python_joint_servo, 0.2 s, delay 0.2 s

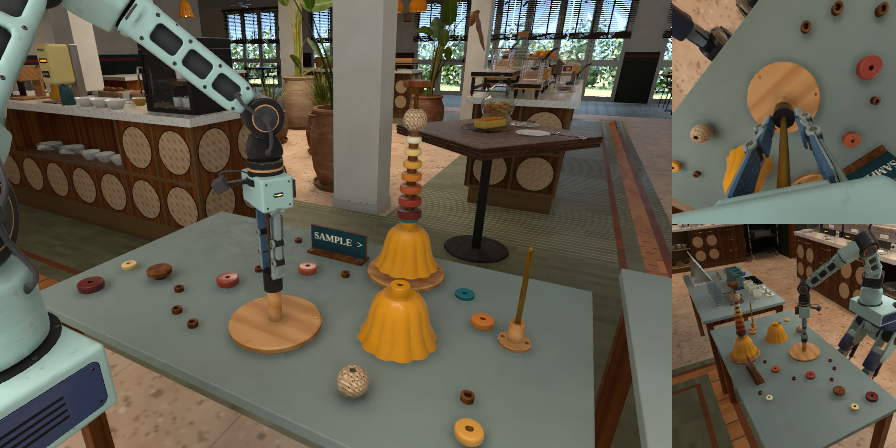R joints -37 43 -53 112 46 49 167, 483 -31 143, 1 0 -100, 48 88 0, 36. Torso joints 332. Base. Camera -106 -493 524, 81 44 -38, 48 -88 0
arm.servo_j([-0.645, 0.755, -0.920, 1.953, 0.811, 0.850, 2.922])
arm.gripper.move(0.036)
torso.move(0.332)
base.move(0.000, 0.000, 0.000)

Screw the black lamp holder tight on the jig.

arm.servo_j([-0.681, 0.797, -0.980, 1.952, 0.878, 0.893, 2.987])
arm.gripper.move(0.028)
torso.move(0.330)
